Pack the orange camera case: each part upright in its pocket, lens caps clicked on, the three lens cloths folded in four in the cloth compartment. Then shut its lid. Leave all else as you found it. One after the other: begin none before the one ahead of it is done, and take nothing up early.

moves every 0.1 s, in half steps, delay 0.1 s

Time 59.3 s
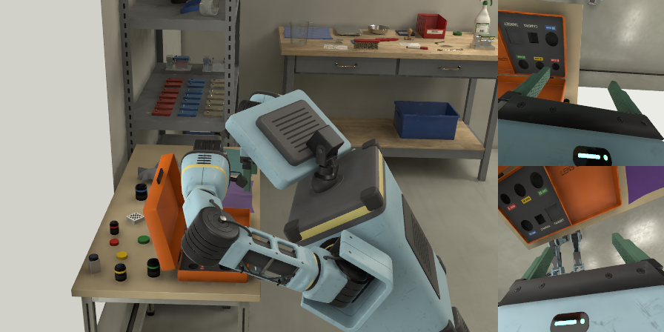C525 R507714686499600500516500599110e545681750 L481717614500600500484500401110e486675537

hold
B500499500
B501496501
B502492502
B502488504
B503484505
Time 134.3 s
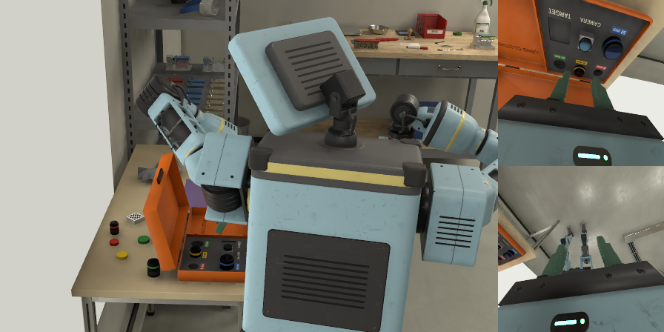C525 R605693643500600501598500481058e672663614 L485736651463593500500500400040e447636641

hold
hold
hold
Le504494501
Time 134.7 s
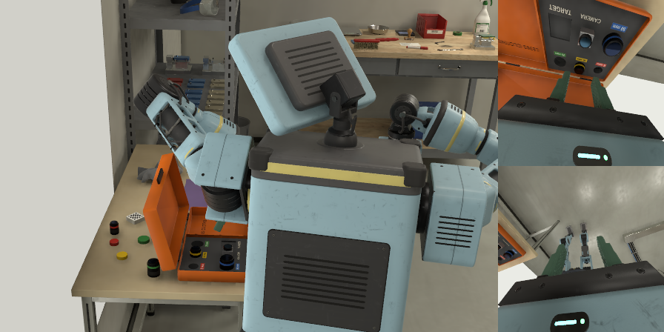C525 R605693643500600501598500481058e672663614 L484735651462593500500500400040e446636640

Le521476503
Le533462503
Le537458501
Le527470500
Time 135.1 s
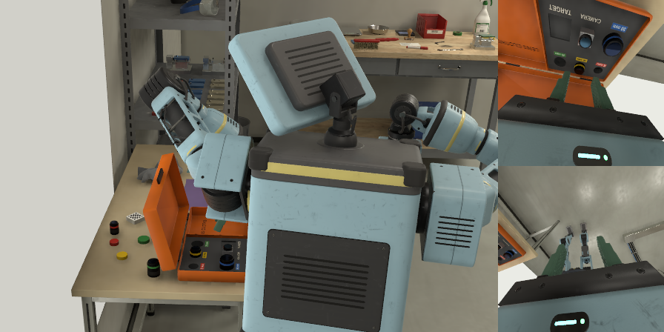C525 R605693643500600501598500481058e672663614 L484735651462593500500500400040e450631641

L499500501
L499500501
hold
hold
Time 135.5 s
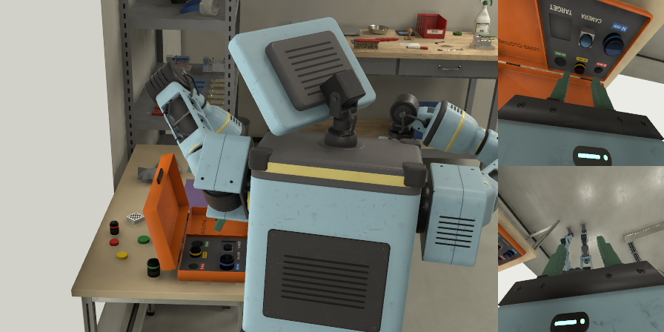C525 R605693643500600501598500481058e672663614 L484735652462593500500500400040e453627641

hold
L497494497501496499500
L494484497500490497503e468504484
L487466496501482496500e442508469
L481454497503476494500e429512456
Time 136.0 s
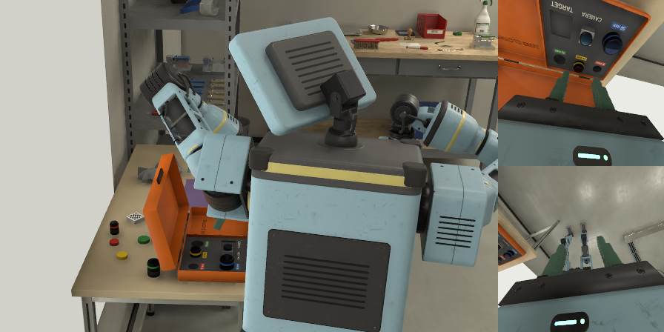C525 R605693643500600501598500481058e672663614 L484732651464593498505500400043e451628639

L479444494504470493500
L476440494502468491504
L476438494502466491500
L476440494504466493500
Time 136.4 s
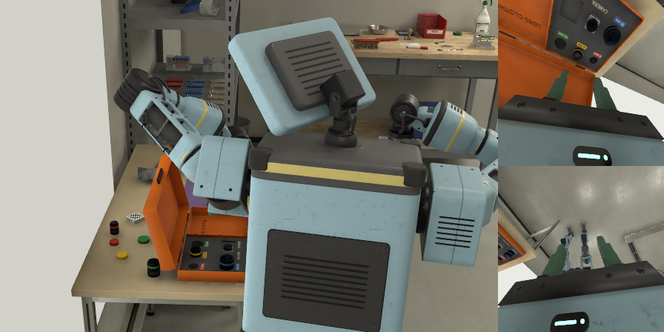C525 R605693643500600501598500481058e672663614 L479720650470595493527502404047e436628628

L477438495504466493500
L477438495502468491505
L476442494503468494500
L476448494503466494500e463524455
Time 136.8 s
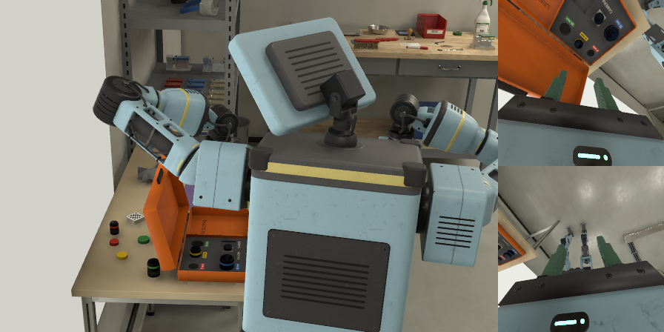C525 R605693643500600501598500481058e672663614 L474707649479597490550502413052e426629615

L474456495503466494500
L473464497504466496500
L471470496503466497500
L473476494503466497503
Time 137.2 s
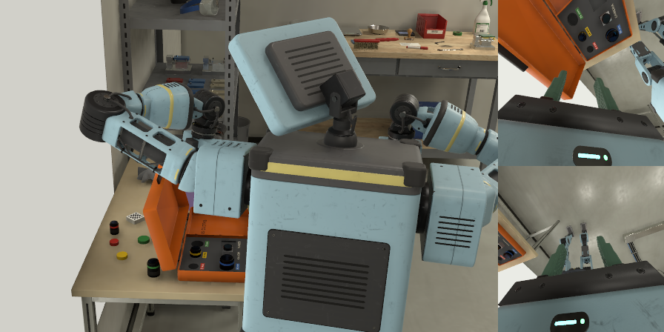C525 R605693643500600501598500481058e672663614 L468698648486598488570501429052e419636605

L470480494504466498500
L470484494503466500500e481540477
L470486494501466499500e485534478
L471488496503466500500e486534479
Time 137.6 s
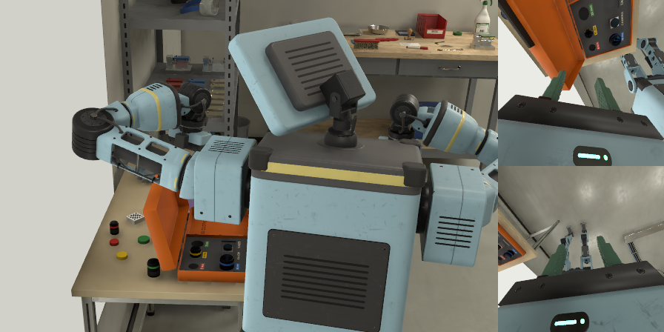C525 R605693643500600501598500481058e672663614 L462694647491599487586501449055e414645599

L471492496503466500500e488526475
L471496496503468500500e492498468
L470496494503468500500e498460455
L470494494503466500500e502446450
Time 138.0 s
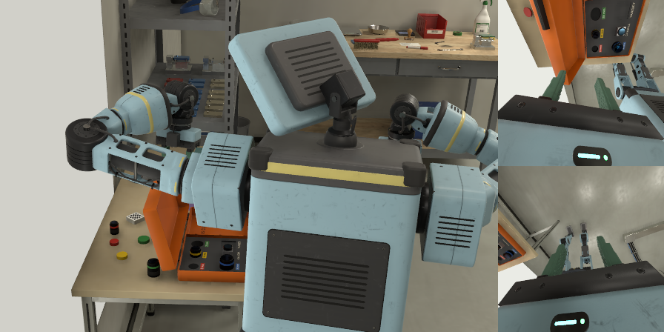C525 R605693643500600501598500481058e672663614 L457692646495599487595501469055e411649594

L470498494503464500500
L469498496503466500500
L469498496503466500500
L470498494503466500500
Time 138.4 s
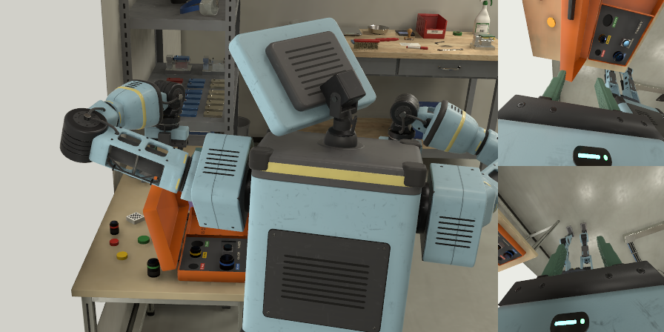C525 R605693643500600501598500481058e672663614 L450691645498599488600501494055e412640585

L473500494501466499500
L473500494501466499500
L471502496503466500500
L474502495503466500500
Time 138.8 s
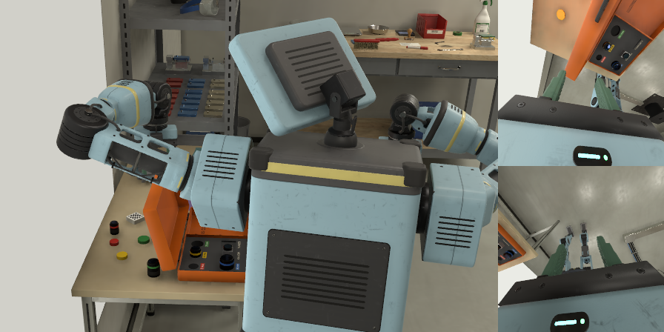C525 R605693643500600501598500481058e672663614 L443691643502599490597500523055e414635578

L474502495500466500500
L474502495500466500500
L474504495501466499500
L476506494501466499500
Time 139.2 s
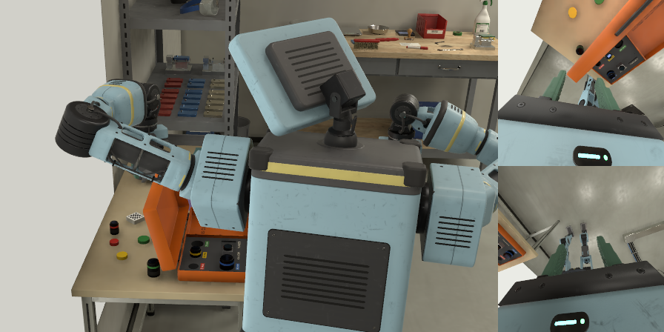C525 R605693643500600501598500481058e672663614 L438692643504599491589500545055e415631573

L476506494500466500500
L477506492499466499500
L477508492499466499500
L477508492499464499500
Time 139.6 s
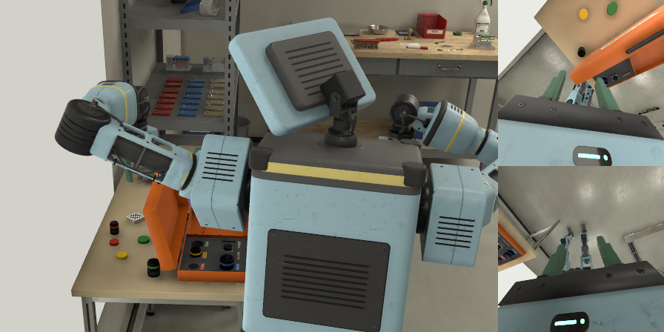C525 R605693643500600501598500481058e672663614 L433693641508599492575499566055e416629569

L477508495500466500500
L479508494499466499500
L479510494499466499500
L479512494499466499500
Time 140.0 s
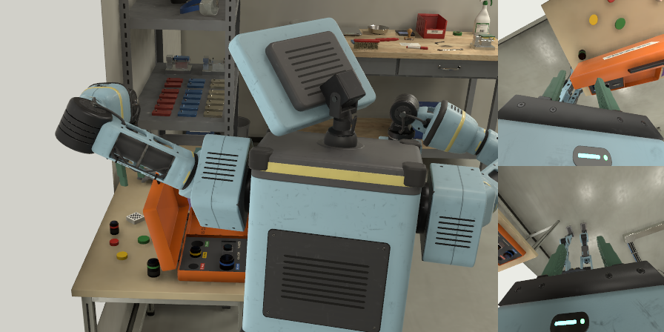C525 R605693643500600501598500481058e672663614 L428695639511599494553499585055e418627567

L479516494499466499500
L480520492499466499500
L483526492500466497500
L484534494498466496500
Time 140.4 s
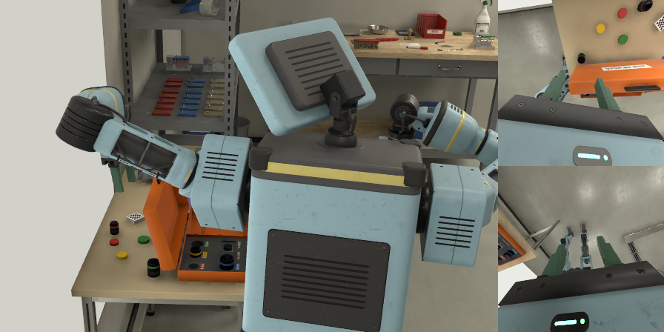C525 R605693643500600501598500481058e672663614 L423699638513599496529500596055e419625565

L488554495498468496500e492514500
L494576495498470493500
L504584496498478490500
L510580495500484489500
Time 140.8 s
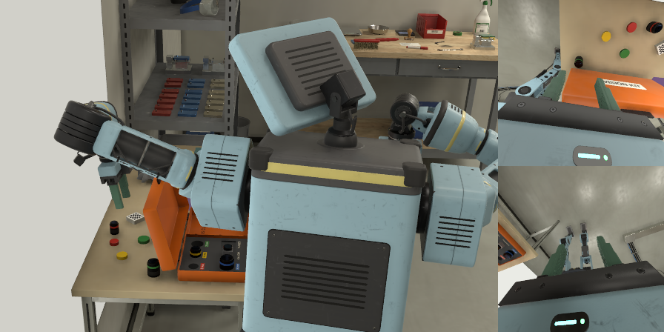C525 R605693643500600501598500481058e672663614 L421712636519598499506500600055e417627565

L515570498501490487500
L518560498499494486500
L520552499499498486500
L523546499501500484500
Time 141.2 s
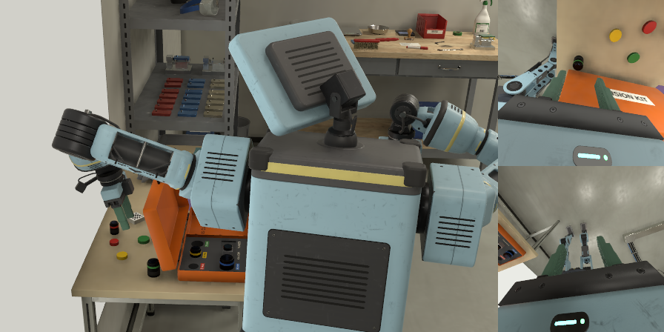C525 R605693643500600501598500481058e672663614 L425727636529596500500500600055e414633569

L521542500501500484500
L521540500499500486500
L521542500499500486500
L520540499499500486500
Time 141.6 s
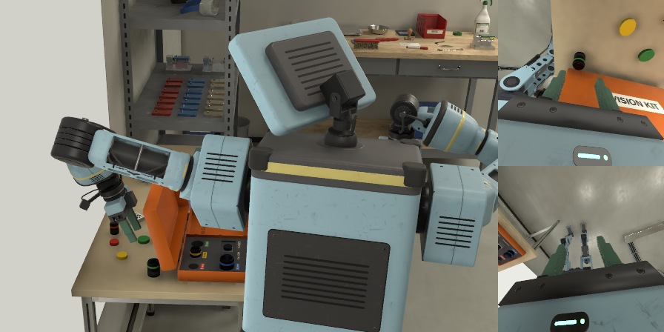C525 R605693643500600501598500481058e672663614 L430736636540592500500500600055e412639573

L518538501501500487500
L518536501501500487500
L514526499501500490500
L508516500500500494500
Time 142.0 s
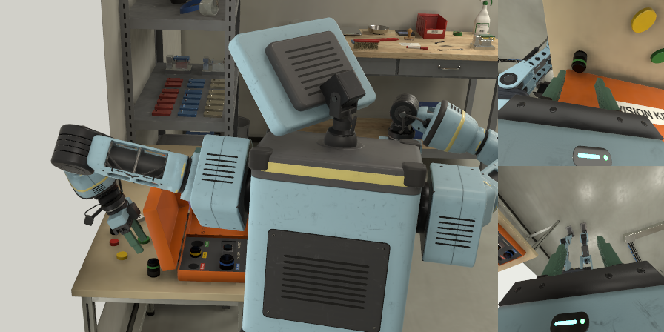C525 R605693643500600501598500481058e672663614 L433744636547588500500500600055e410645576

L504508501500500497500
hold
hold
L506504497501500499500
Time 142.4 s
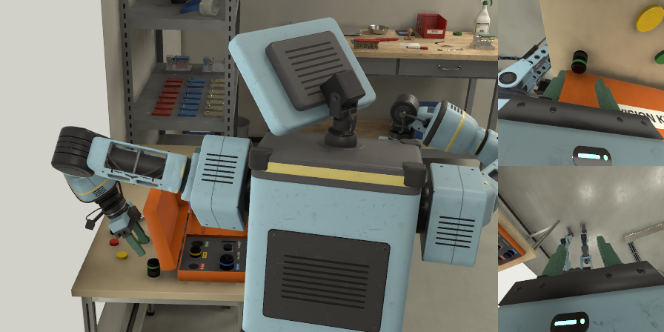C525 R605693643500600501598500481058e672663614 L435746636550587500500500600055e410647578

L514512497501500496500
L525524496500500492500
L532532494500500489500
L529538494500500492500
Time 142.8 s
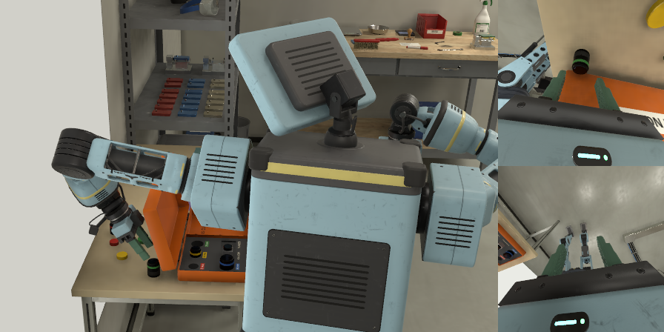C525 R605693643500600501598500481058e672663614 L439749635554584500500500600055e410648579

L522540496500500494500
L514538497
L507532498
L503520500
